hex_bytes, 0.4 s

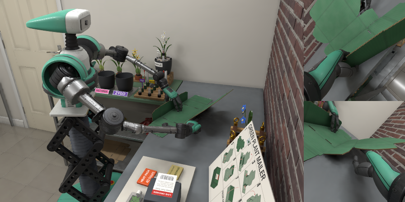R 194 794 1148, 23 90 36, 48 -43 77, 55, tips 33 78 95, 30 143 98, 5 154 102, -9 37 60, -22 37 55. L 97 786 1454, 0 100 0, -78 0 62, 47, tips 21 -50 121, 21 -106 124, 4 -118 123, -13 -107 122, -28 -104 102. Base. Camera 1650, -2 45 89, 100 4 0

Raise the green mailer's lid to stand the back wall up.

A129FE754A6D83675C69C80080080078C81B7DE8008008008008008008008008008008008008008008005C97F68147EB7FC7EF7F88077ED7FD8008008008008008008017FD7FD
